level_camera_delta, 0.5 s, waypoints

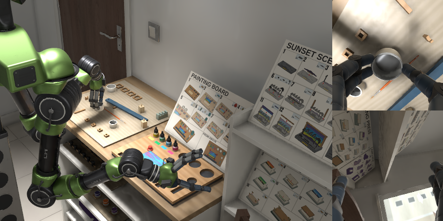R 131 912 1149, 96 -24 -11, -24 -97 3, 126, tips 0 -75 146, 12 74 147, -12 74 147. L -306 1054 1837, 0 100 -2, 25 2 97, 42, tips 0 30 145, 12 -29 146, -12 -29 146. Base. Camera 1952, 1 51 86, 100 -1 0

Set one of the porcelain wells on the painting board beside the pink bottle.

R500500500500500500500t500500500i500500500m500500500 L589439425502514497485t500489497i500508498m500508498 B500500500
